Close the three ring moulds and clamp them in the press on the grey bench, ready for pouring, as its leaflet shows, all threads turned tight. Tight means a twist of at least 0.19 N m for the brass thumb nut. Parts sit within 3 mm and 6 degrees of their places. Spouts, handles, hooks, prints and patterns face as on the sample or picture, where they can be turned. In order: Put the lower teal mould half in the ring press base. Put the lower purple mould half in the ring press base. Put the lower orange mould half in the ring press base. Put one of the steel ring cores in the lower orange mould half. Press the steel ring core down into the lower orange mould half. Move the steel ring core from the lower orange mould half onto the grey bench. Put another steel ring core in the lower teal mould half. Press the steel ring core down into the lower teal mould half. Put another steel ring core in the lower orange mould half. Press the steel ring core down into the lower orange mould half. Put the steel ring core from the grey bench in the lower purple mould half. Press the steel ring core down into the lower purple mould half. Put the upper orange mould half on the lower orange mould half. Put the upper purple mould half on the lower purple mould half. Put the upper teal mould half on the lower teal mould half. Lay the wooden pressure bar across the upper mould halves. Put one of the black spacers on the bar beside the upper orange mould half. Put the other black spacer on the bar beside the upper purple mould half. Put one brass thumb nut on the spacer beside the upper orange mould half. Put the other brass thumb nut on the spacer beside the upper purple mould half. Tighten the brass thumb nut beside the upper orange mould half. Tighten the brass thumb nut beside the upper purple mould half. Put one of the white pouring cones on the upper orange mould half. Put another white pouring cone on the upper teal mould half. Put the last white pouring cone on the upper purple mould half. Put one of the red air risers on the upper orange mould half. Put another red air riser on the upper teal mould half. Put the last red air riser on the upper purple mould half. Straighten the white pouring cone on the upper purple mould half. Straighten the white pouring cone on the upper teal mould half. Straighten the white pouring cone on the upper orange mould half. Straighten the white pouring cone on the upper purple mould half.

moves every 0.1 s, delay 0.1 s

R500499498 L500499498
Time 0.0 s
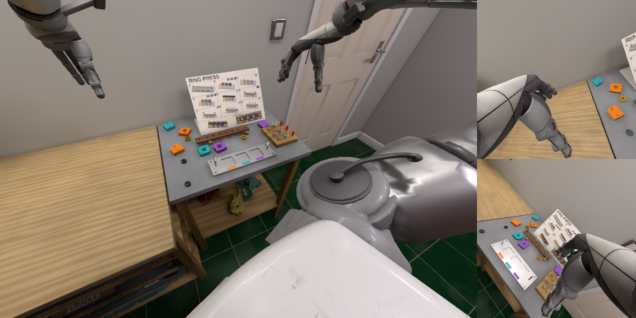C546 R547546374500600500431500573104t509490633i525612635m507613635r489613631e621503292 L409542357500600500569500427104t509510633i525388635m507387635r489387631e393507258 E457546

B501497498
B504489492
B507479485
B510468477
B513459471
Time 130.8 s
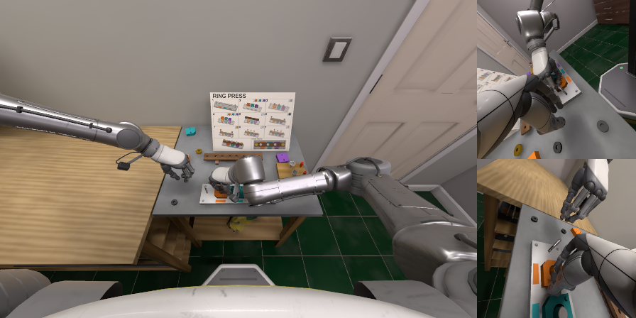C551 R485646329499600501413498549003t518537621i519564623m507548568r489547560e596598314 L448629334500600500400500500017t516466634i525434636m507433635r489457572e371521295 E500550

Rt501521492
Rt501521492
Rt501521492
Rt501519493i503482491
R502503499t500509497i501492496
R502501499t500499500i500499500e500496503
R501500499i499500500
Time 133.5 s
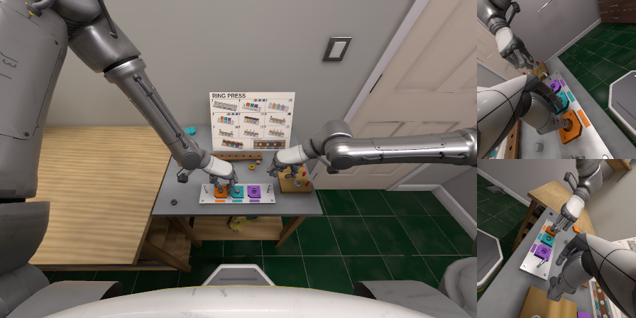C551 R545627334499600501401499512015t516529622i518572623m507547580r489544571e642547291 L488637328499600500400499499017t516466634i525434636m507433635r489457572e438503325 E500550

R520506501500491499500 L499505499
R511506500499493499500 L498505499t500499500
R503503500499496499500 L498507499
L497509499
L497512499e494514506
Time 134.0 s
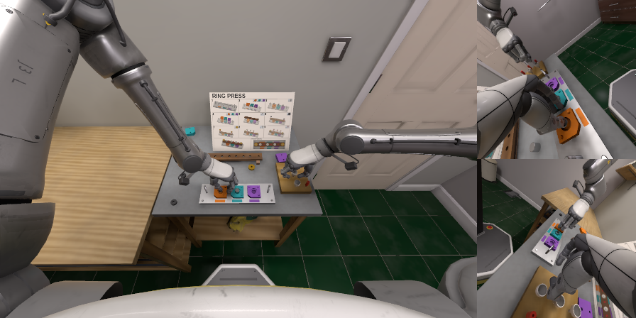C551 R555629335499600500400499499015t516529622i518572623m507547580r489544571e643544288 L488640328499600500400499499015t516464634i525434636m507433635r489457572e439506326 E500550

L497513499t500502501e493516506
Lt499504502e495515506
hold
Lt499506503
Lt499507503
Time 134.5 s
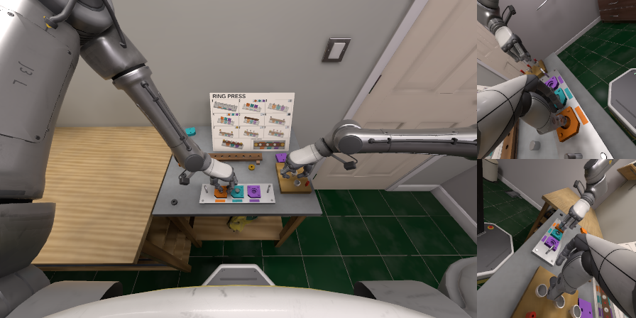C550 R555630335500600500400500499015t516529622i518572623m507547580r489544571e643545290 L488641329498600500400498499012t517462633i525434636m507433635r489457572e439506327 E500550

Lt499508503
L498513498
R498499501 Lt498509502
Lt498510502
R498500501
Lt498511502
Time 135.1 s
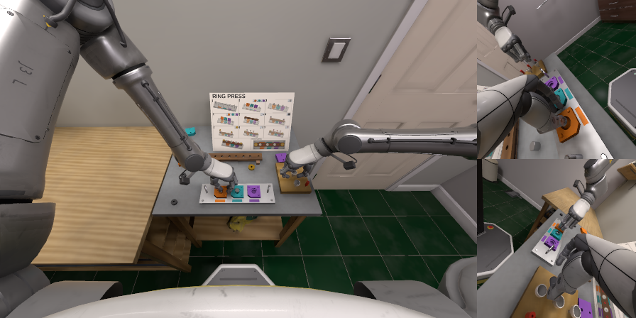C550 R555630336500600500400500499015t516529622i518572623m507547580r489544571e643545290 L488640329498600500400498499013t516463634i525434636m507433635r489457572e439506327 E500550

hold
Lt498511503
L498511498t498512503
L499506498
R496499501500502500500 L499502498t498512503
R489500502500505500500 L498498499
R479501503500507500500 L497493499t498513502i500497500m500497500
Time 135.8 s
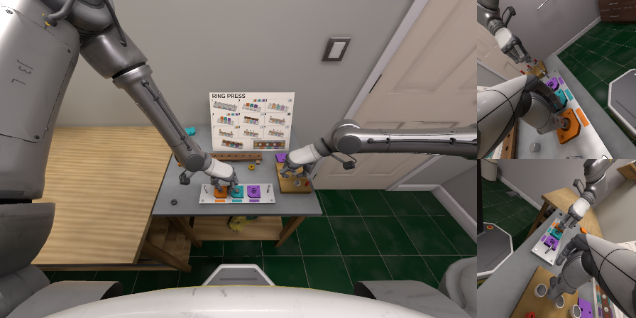C551 R554630336500600500400500500015t516529622i518572623m507547580r489544571e643545290 L488640328498600500400498499017t516466635i525434636m507433635r489457572e439506326 E500550

R470503506500508500500e487509520 L497488500500498499500t498511500i500493500m500493500
R463505508501508500500 L493487504500497499500t500503498i500490500m500490500
R456506510501508500500 L485491511500496499500t500502498i500489500m500489500
R451506511500508500500 L476496518500496500500t500503498i500489500m500489500
R449507512500508500500 L469499525500495500500t499507499i500489500m500489500
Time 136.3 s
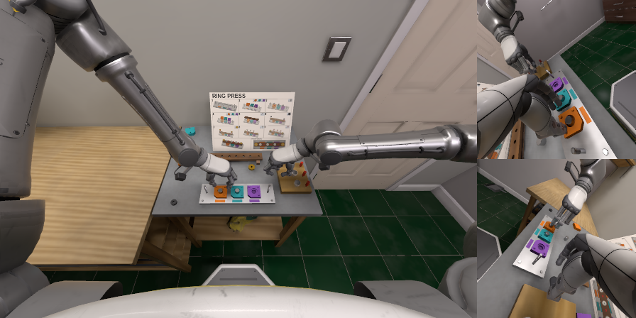C551 R538632340500600500401500514015t516529622i518572623m507547580r489544571e635551300 L485635331500600500400500495039t514479635i525424636m507424635r489457572e431502324 E500550

R449507512501508500500 L465500529500495499500t499508500i500490500m500490500
R449507512501508500500 L462502530500496500500t499506500
R449507512501508500500 L460503531501495500500
R450508512501508500500 L460503532501495500500e431548477
R451508512501508501500 L460503532500495500500e444546477
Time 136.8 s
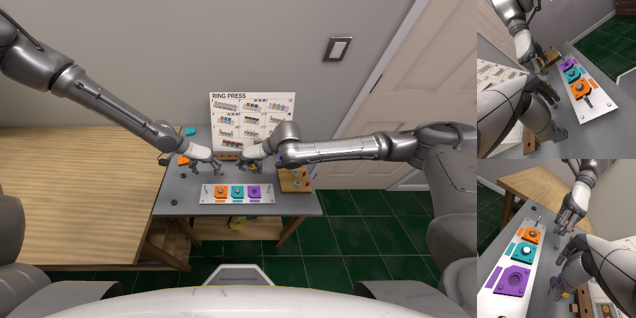C551 R511636346501600499404501529015t516529622i518572623m507547580r489544571e617568315 L467636346500600500401500487061t512487634i525411636m507411635r489457572e399514317 E500550

R453508512501509501500 L460502532500495500500
R458509511501509500500 L462503531501495500500
R465509509501508500500 L464504530501495500500
R475510506501507500500 L469505526500495500500
R487511503501506500500 L475506521500495500500
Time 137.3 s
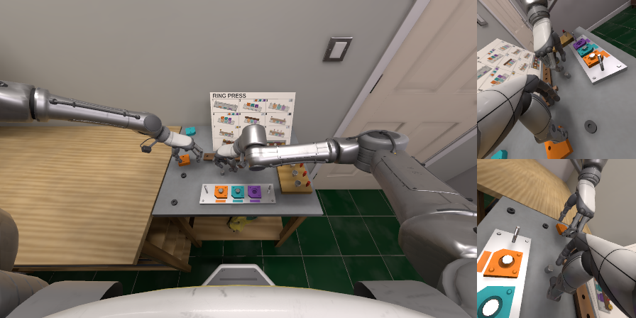C551 R487641353501600499410501543015t516529622i518572623m507547580r489544571e596581323 L445638364500600500402500478061t512488634i525411636m507410635r489457572e378533306 E500550

R496510500501505501500 L483507515501496500500e501512503
R500505499e498505499 L491509509501496500500e504508505
Re499499501 L497508503e503507505
L500504500500499501500e502505502
hold
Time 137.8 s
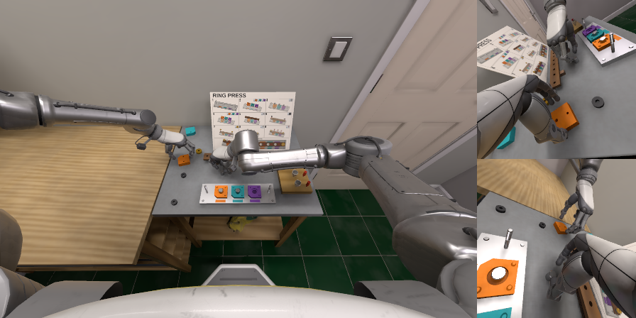C551 R483644354500600500413500549015t516529622i518572623m507547580r489544571e592586322 L436642372500600500404500471061t512488634i525411636m507410635r489457572e377539306 E500550

R501499499
hold
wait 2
R502500499
R503500498
hold
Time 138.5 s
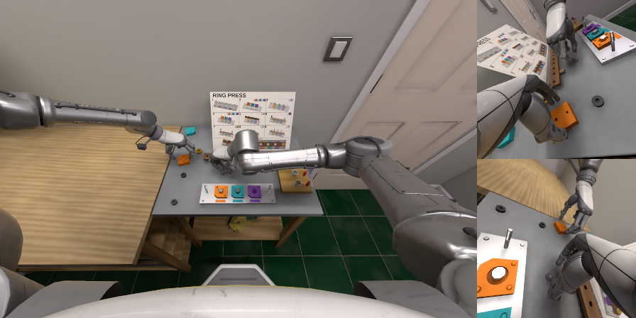C551 R484644354500600500413500549015t516529622i518572623m507547580r489544571e592586322 L436642372500600500404500471061t512488634i525411636m507410635r489457572e377539306 E500550

hold
hold
R501504499
R501509499501500499500
R501509499
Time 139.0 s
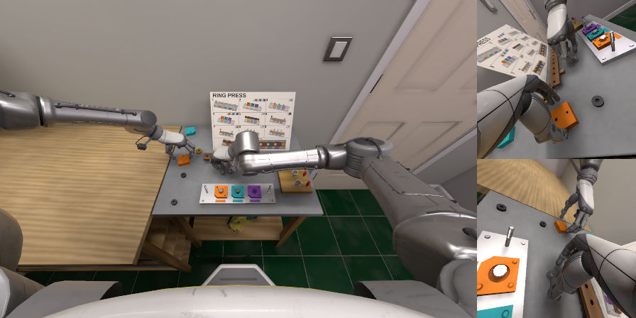C551 R484646353500600500413500549015t516529622i518572623m507547580r489544571e593586322 L436642372500600500404500471061t512488634i525411636m507410635r489457572e377539306 E500550

R500507500t501502500i500499500
R500504499t501505500i500495500
Rt501505500
R501500499t501505500i500495500
Rt501505500i501495500
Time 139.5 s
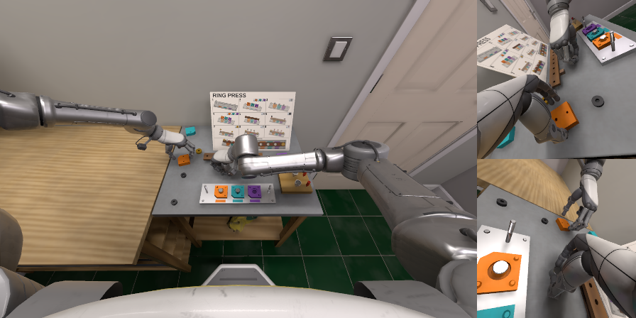C551 R484649353501600500413500549008t517533622i518568624m507547580r489544571e592588321 L436642372500600500404500471061t512488634i525411636m507410635r489457572e377539306 E500550

Rt501505500i501495500
Rt500501500i500499500
Rt500503498i500497498m500500499
R501498499t501506498i501494497m500500496r500500497
R502494498500498500500t500507497i501493496
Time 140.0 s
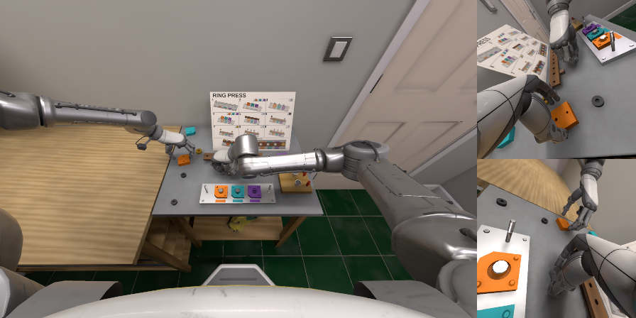C551 R484649354501600500413500549005t517536622i518566624m507547580r489544571e592588321 L436642372500600500404500471061t512488634i525411636m507410635r489457572e377539306 E500550

R504488497500495500500t500507498i501493497m500500497r500500497
R511486492500489500500t500507498m500500497r500500497
R519487486500485500500t500507498m500500497r500500497
R528488479500483501500t500507498m500500497r500500497
R534489475500482501500t500507498m500500497r500501497
